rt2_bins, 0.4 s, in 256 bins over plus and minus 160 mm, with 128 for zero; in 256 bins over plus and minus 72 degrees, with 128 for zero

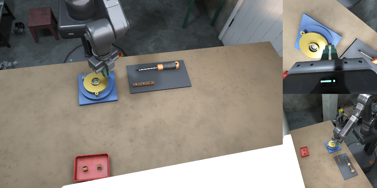R 514 94 69, 0 0 -100, -58 82 0, 7. Base. Camera 986 120 750, -46 13 -88, 18 98 6

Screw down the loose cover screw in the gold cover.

0 128 128 128 128 128 125 203 128 128 128
